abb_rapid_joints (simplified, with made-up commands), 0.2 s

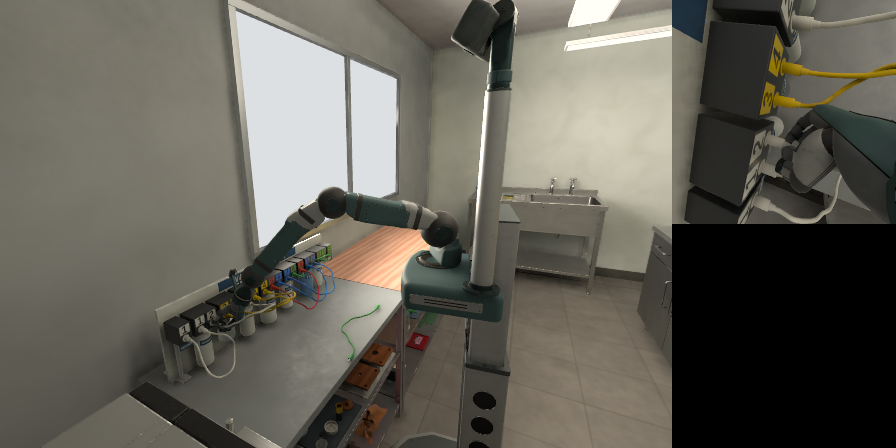R joints -21 68 70 11 149, 754 278 177, 69 60 -41, -9 -48 -87, 0, tips 15 44 101, 18 59 107, 6 45 63. Torso joints 794. Base. Camera -5 1002 768, 37 -90 -25, -93 -37 -4
MoveAbsJ [-21.4,67.7,69.7,10.8,148.6], v10, fine, tool0;
g_MoveTo 0.0;
Set_thumb [15.4,43.6,101.1];
Set_index [18.3,59.3,106.5];
Set_middle [6.2,45.2,63.0];
Set_torso [793.6];
Set_base [0.0,0.0,0.0];

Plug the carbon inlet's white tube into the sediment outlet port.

MoveAbsJ [-21.1,68.3,68.0,10.7,147.5], v50, fine, tool0;
Set_thumb [20.4,57.4,94.0];
Set_index [22.7,38.2,94.0];
Set_middle [6.3,45.0,62.7];
Set_base [-0.1,0.0,0.0];
